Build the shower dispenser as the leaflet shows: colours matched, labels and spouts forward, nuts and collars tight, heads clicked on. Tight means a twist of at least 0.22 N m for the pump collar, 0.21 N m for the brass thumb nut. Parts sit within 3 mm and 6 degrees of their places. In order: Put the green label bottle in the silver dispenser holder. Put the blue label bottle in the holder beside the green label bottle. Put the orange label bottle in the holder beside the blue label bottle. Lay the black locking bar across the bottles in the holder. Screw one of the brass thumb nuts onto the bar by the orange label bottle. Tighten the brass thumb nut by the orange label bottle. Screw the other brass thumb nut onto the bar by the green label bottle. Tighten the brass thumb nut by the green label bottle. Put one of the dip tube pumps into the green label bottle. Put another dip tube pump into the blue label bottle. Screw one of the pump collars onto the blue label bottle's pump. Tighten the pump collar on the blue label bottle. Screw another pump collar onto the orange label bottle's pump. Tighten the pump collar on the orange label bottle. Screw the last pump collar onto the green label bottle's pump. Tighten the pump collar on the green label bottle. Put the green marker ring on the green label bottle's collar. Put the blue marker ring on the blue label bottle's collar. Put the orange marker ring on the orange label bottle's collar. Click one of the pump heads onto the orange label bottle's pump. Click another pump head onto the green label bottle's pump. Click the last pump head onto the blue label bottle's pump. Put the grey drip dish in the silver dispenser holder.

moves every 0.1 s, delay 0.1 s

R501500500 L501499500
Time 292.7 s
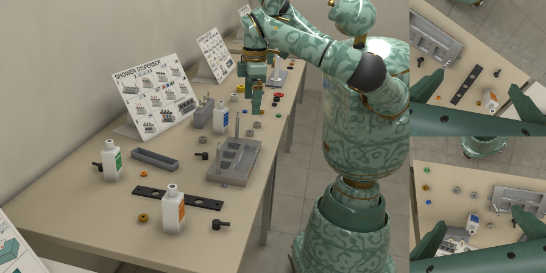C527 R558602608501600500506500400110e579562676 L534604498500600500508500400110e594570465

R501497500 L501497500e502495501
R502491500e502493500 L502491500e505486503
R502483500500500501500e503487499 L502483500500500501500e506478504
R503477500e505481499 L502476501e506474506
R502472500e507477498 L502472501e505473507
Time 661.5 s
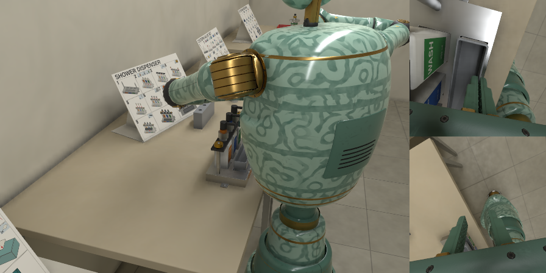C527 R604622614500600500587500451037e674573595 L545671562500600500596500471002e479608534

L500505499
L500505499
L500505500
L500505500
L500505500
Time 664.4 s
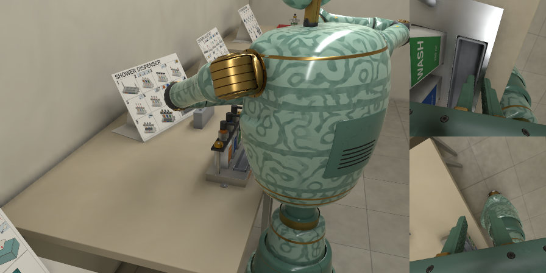C527 R604622614500600500587500451037e674573595 L546674561500600501596500471014e480610534

L530478490
L525471491
L517466493499501500540
L511466496499501500540
L507471497500500500540
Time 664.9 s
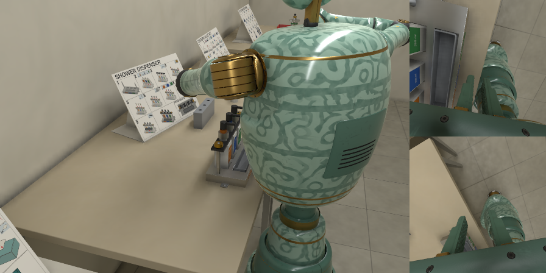C527 R604622614500600500587500451037e674573595 L559661557500600501595501470025e489601543

L504479498500500500520
L502487499
L501493499
hold
hold
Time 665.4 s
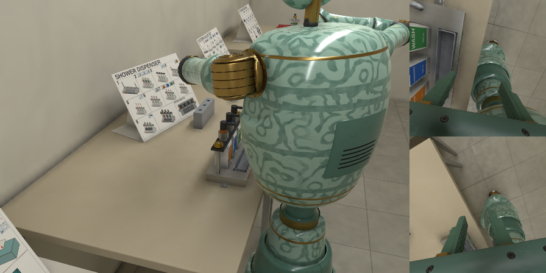C527 R604622614500600500587500451037e674573595 L561650556500600501595500470074e490592546

hold
hold
L500500500
hold
hold
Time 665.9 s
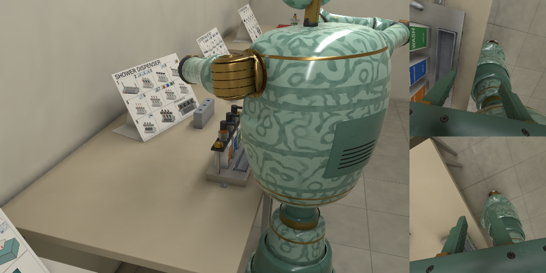C527 R604622614500600500587500451037e674573595 L561650556500600500595500470074e490592546

hold
hold
hold
hold
hold
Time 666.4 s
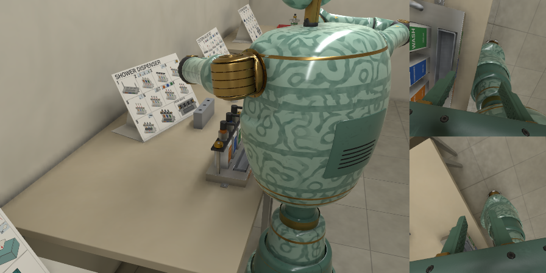C527 R604622614500600500587500451037e674573595 L561650556500600500595500470074e490592546

done
